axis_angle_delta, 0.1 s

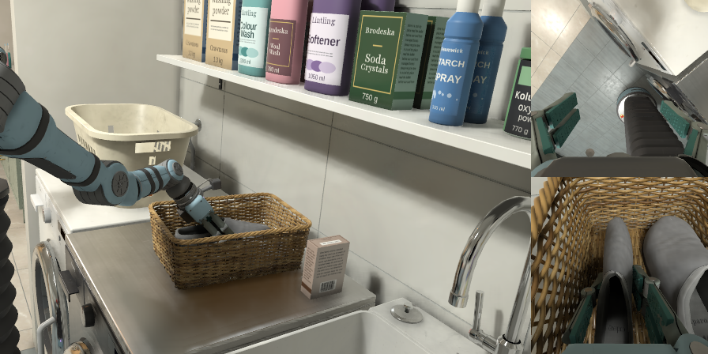R 584 -425 48, 39 -54 -74, -81 -58 0, 39. L 551 213 209, 0 0 -100, 0 -100 0, 120. Camera -548 -740 580, 94 18 -30, 21 -97 8

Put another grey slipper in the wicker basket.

right position: 0.0 -0.1 -0.4; rotation: 0.96 -0.28 0.03 0.5; gripper: 7.8
left position: 0.1 -0.1 0.0; rotation: 0.54 0.84 -0.05 0.1
